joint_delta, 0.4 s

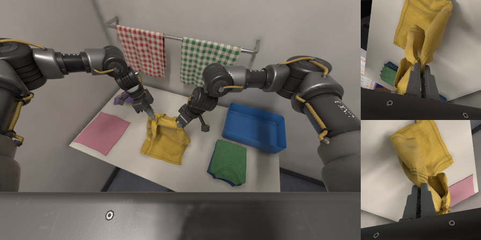R joints 82 17 -94 112 -64 -15 130, 453 1 232, 8 39 -92, -76 62 19, 3. L joints 92 29 -107 95 -59 19 68, 503 135 232, -20 -35 -92, 98 -5 -19, 4. Torso joints 857. Base. Head 0 56. Camera 121 0 760, 56 0 -83, 0 -100 0

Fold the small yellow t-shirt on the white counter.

R462498477444520425545499 L447484508446542428567498 T499 B500500500
